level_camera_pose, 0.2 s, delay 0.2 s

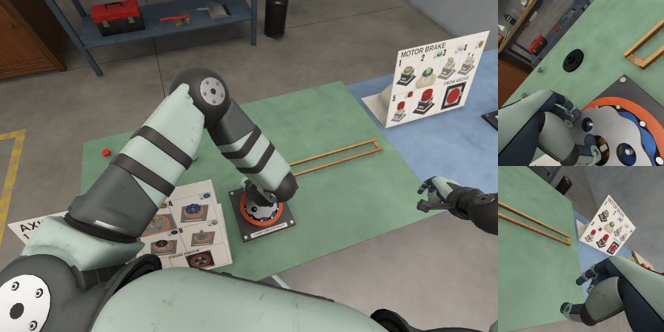R 448 545 213, 0 100 1, 38 -1 93, 20, tips 12 16 104, 13 62 105, 5 36 62, -8 34 55. L 20 660 274, 11 99 -12, 45 -15 -88, 18, tips 13 -17 92, 14 -57 93, 5 -38 53, -8 -36 47. Base. Head 12 60. Camera 717, 0 87 50, 100 0 0
R612636303500600501538499593020t500500500i500500500m500500500r500500500 L505665318511599488545485412018t500500500i500500500m500500500r500500500 B500500500 E500500

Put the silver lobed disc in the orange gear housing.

R612636303500600501538499593021i500499500 L505666318511599488545484412003t500489493i503515493
